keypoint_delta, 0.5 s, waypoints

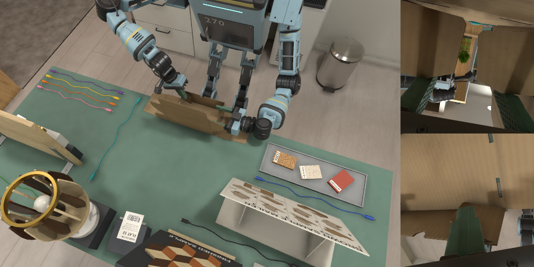R -131 996 723, 37 92 -15, -84 40 37, 0. L 9 976 607, -91 7 40, -40 -3 -91, 70. Base. Camera 1913, -5 88 47, 100 6 0

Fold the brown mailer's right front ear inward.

R510490507506498498498502502 L500511501499504497503503505 B500500500
